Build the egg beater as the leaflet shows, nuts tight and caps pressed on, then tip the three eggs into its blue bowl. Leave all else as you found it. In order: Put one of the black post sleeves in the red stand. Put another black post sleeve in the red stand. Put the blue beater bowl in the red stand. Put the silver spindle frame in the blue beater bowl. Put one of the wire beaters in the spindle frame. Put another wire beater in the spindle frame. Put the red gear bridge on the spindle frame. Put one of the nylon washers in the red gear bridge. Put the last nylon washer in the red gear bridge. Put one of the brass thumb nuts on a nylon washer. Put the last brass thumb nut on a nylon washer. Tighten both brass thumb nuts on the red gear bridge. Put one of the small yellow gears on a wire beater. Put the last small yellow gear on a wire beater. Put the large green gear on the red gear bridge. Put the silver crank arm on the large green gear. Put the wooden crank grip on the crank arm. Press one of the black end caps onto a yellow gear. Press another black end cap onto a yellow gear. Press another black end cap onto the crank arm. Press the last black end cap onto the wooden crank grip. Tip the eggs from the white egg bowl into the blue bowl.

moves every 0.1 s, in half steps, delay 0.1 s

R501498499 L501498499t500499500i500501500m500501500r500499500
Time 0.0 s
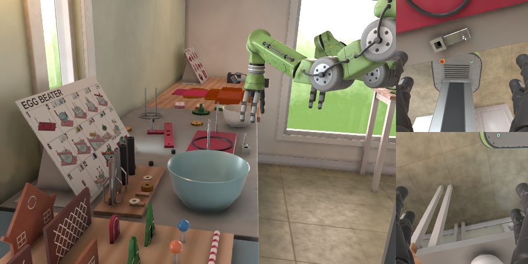C517 R636574618500600500462500408126t518426647i518574647m482574647r482426647e664533550 L558574558500600500538500592126t518574647i518426647m482426647r482574647e602527497

R491496495t500506500i500494500m500494500r500506500 L500494497501490501500t500494500i500506500m500506500r500494500
R478490491t500512500i500489500m500489500r500511500 L500484494501474501500t500488500i500512500m500512500r500488500
R460484488t500511500i500489500m500489500r500511500 L498476490503452503500t500489500i500511500m500511500r500489500
R444480485t500509499i500490499m500490499r500510499 L497472489504434501500t500491500i500511500m500511500r500489500
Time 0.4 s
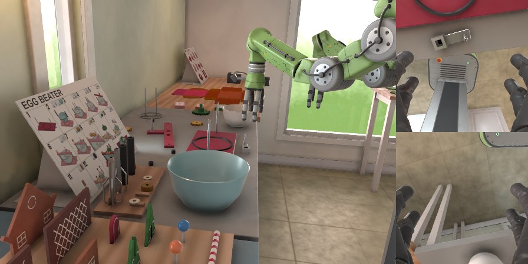C517 R632573617500600500462500408114t518435647i518565647m482565647r482435647e664533550 L557572558499600501527499596114t518565647i518435647m482435647r482565647e602527496

R432478480500498503500t500506500i500489500m500489500r500511500e498482520 L495472488506424503500t500494500i500511500m500511500r500489500e500504497
R424474477500494506500t500505500i500489500m500489500r500511500e495476520 L494472486506418503500t500495500i500511500m500511500r500489500e500506497
R421472478500492508500t500505500i500489500m500489500r500511500e491478522 L494472486507414501500t500495500i500511500m500511500r500489500e500506497
R421472478502490510500t500507500i500496500m500496500r500504500e486490522 L495476485508414500500t500493500i500504500m500504500r500496500e498510493
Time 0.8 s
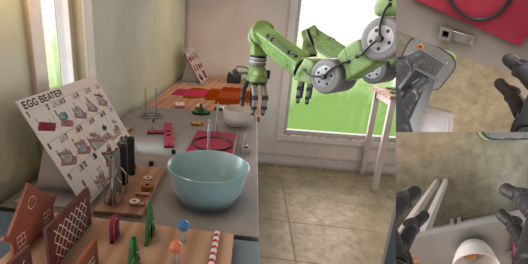C517 R617569613499600500464500407092t518444647i518552647m482552647r482448647e664530554 L556566556496600504471495596092t518556647i518448647m482448647r482552647e602528495

R421472478502490510500t500508500i500496500m500496500r500504500e482496524 L492476485508416500500t500492500i500504500m500504500r500496500e498508493
R421470478502488510500t500501500i500498500m500498500r500502500 L492480482510414498500t500499500i500502500m500502500r500498500e498508493
R422468479503488511500t500505500i500484499m500484499r500516499 L492478482510414498500t500495500i500516499m500516499r500484499e501502490
R422470479502488513500t500500499i500499500m500499500r500501500 L492480482510414498500t500500499i500501500m500501500r500499500e502498489
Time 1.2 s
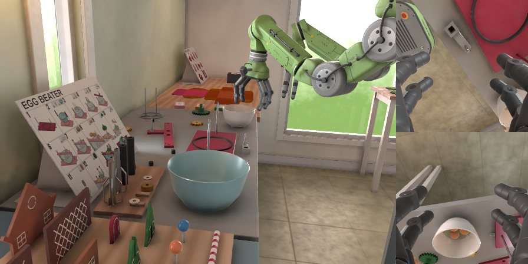C517 R601563609493600501472499404081t518450647i518547647m482547647r482453647e660528560 L554562553494599508421490560081t518550647i518454647m482454647r482546647e602530493

R422470479501488511500t500503500i500498500m500498500r500502500 L492478482511416497500t500496500i500503500m500503500r500497500e502496489
R421472478502488510500t500502500i500506500m500506500r500494500 L493482481512416495500i500493500m500493500r500507500e502496489
R420472479503490511500 L492480482512414495500t500498500i500496500m500496500r500504500e502494489
R421474478503490511500 L492480479512414495500e505492486
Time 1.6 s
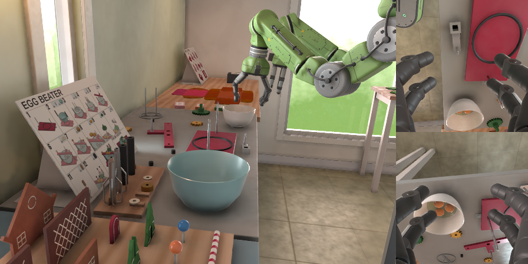C517 R584557605486599502480499402075t518453647i518544647m482544647r482456647e652527565 L552558549490599511401490503074t518546647i518456647m482456647r482544647e603530490

R427476480502492507500 L490478478514418494500
R435478482502494504500 L492478476514424494500
R448482486502496504500 L492482479511438494500
R462486488 L495484485507454495500
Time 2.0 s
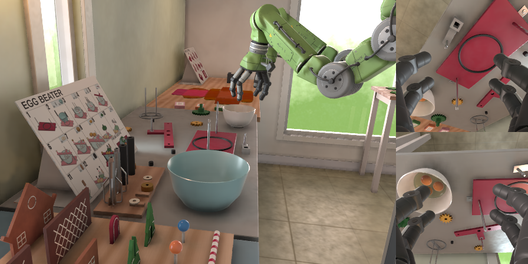C517 R568553601482598503485500401076t518454647i518545647m482545647r482455647e642526568 L550553545487598515415497448076t518546647i518454647m482454647r482546647e604530488

R478490491 L497488489505472497500
R493496496 L501494493501488499500
hold
hold
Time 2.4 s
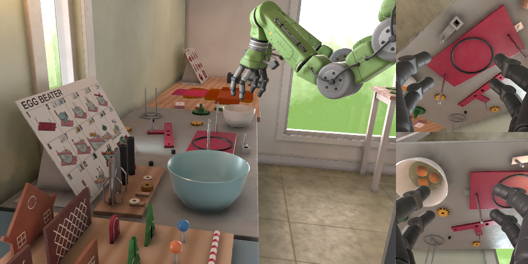C517 R564551600481598503486500401076t518454647i518545647m482545647r482455646e638525569 L549552543487598515425500434076t518546647i518454647m482454647r482546647e604530487

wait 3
R503498497
L503498497
hold
hold
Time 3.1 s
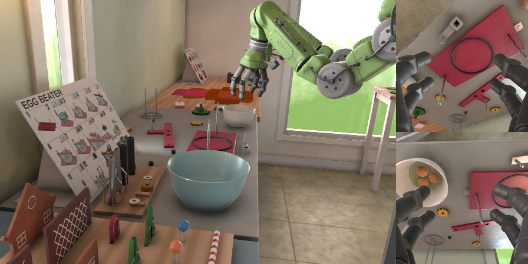C517 R564551600480598503485500401076t518454647i518545647m482545647r482455647e639525569 L549552543487598515425500434076t518546647i518454647m482454647r482546647e604530487

R504498501t500501500i500499500m500499500r500501500
R517494517t500506500i500494500m500494500r500506500
R530492538t500512500i500488500m500488500r500512500
R547488561501492499500t500512500i500488500m500488500r500512500
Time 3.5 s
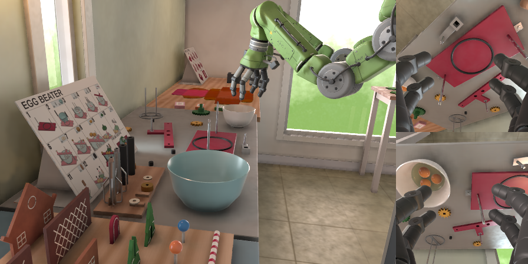C517 R566551603480598503485500401069t518458647i518542647m482542647r482458647e639525569 L549552543487598515425500434076t518546647i518454647m482454647r482546647e604530487

R560486580503480494500t500512500i500488500m500488500r500512500 L503498500
R567482590505464488500t500512500i500488500m500488500r500512500
R568482593506454484500t500512500i500488500m500488500r500512500
R568480593506446484500t500504499i500494499m500494499r500506499
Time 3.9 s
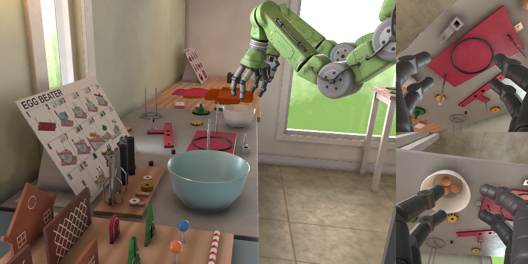C517 R578548620485599502504502400038t518474647i518527647m482527647r482473647e642520573 L549552543487598515425500434076t518546647i518454647m482454647r482546647e604530487

R568480593505442483500t500514495i500480493m500480493r500520493
R566480591503444484500t500502500i500497500m500497500r500503500
R565480593502450486500t500508498i500490497m500490497r500510497e497436543 Le499502501
R565482590504464490500t500495502i500507503m500507503r500493503
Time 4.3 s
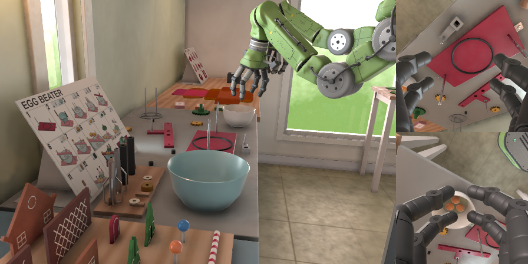C517 R592545639496600499542501409016t518483645i518515644m482515644r482485644e641509582 L549552543487598515425500434076t518546647i518454647m482454647r482546647e604530487

R560484583503478494500i500505502m500505502
R549488565503490497500t500495502
R532488545
R517494520
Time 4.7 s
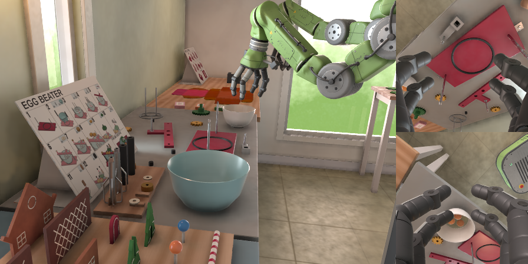C517 R604542655499600499555500416024t518479646i518520646m482520646r482480646e641500591 L549552544487598515425500434076t518546647i518454647m482454647r482546647e604530487

R506496505501500499500
hold
hold
hold
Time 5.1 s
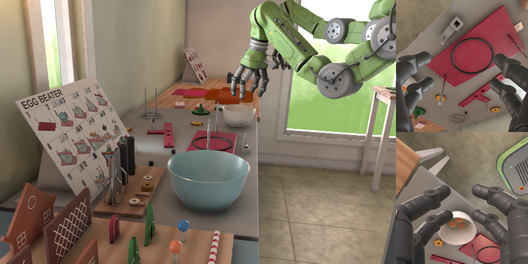C517 R605541657500600500555500416025t518479647i518520646m482520646r482479646e641499593 L549552543487598515425500434076t518546647i518454647m482454647r482546647e604530487

hold
B503500503
B511500511
B523500522
B534500533
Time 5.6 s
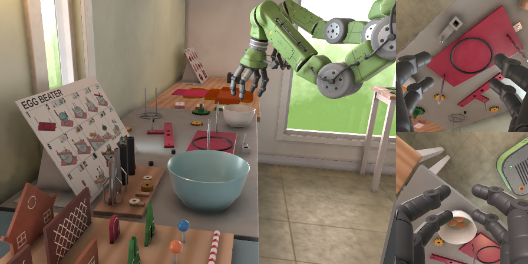C517 R603541657500600500556500417025t518479647i518520646m482520646r482479646e639500593 L548551543486598515426500433076t518546647i518454647m482454647r482546647e602530487

B543500542
B548500547
B550500548
B547500545
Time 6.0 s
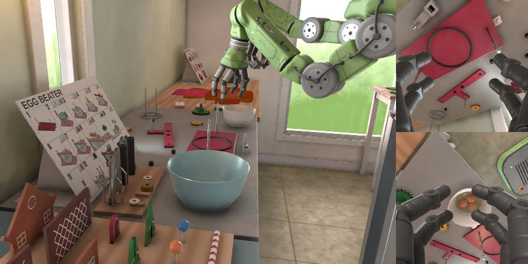C517 R570542656500600500565500424025t518479647i518520646m482520646r482479646e614500596 L529552536485598513434500425076t518546647i518454647m482454647r482546647e589530487

B540500539
B531500531
B519500520
B508500508
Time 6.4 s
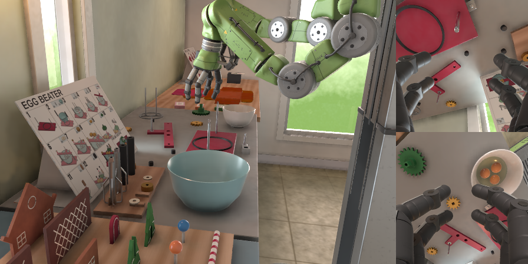C517 R536542651501600500573499432025t518479647i518520646m482520646r482479646e588500596 L509552527484598511443500418076t518546647i518454647m482454647r482546647e577530485

hold
hold
hold
hold
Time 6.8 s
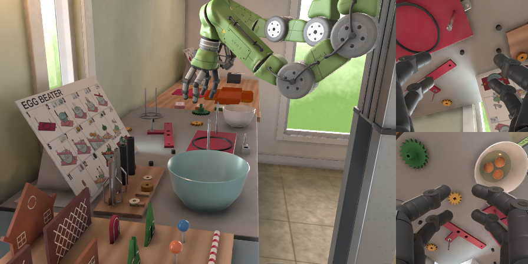C517 R534541650500600500574500433025t518479647i518520646m482520646r482479646e585500596 L508551525483598511444500417076t518546647i518454647m482454647r482546647e575530484

hold
hold
hold
hold
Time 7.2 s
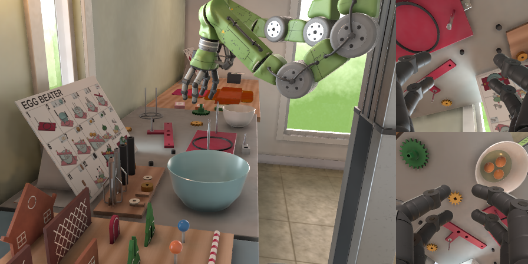C517 R532542650500600500574500433025t518479647i518520646m482520646r482479646e584500596 L507552526484598511444500417076t518546647i518454647m482454647r482546647e575530485

L504498496t500499500
L486504485t500494500i500506500m500506500r500494500
L466510472t500488500i500511500m500511500r500489500
L444516458501502501500t500488500i500512500m500512500r500488500e474498493
